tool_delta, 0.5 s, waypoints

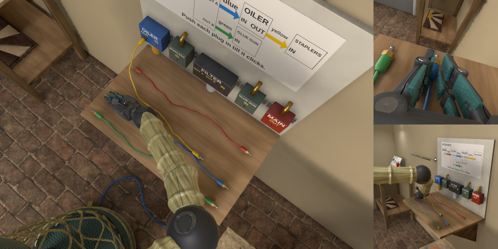R -281 1014 444, -68 51 53, 62 0 79, 15. Camera 1851, 2 95 31, 100 -3 0

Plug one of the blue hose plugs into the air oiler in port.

R560523446458495525485
